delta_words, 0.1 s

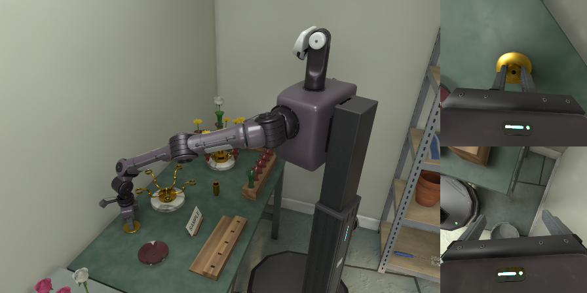R 472 894 1689, -38 93 0, 0 0 100, 110. L -406 967 1001, 0 100 0, -26 0 97, 26. Base. Camera 984, -1 51 86, 100 3 0

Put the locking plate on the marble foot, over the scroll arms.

R right 0 L right 3 up 31 away 6 cw 1 close 6
